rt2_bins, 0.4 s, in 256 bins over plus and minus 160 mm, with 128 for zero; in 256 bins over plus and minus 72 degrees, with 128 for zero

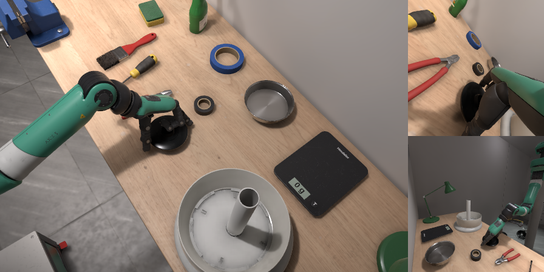R 812 1 25, 0 -34 -94, 100 0 1, 85, tips 21 -14 152, 21 130 152, 9 54 93. Camera 612 -419 837, 30 38 -87, 82 -58 3

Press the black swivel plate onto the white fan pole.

0 128 128 128 128 128 128 113 129 136 130 128 123 129 128 128 124
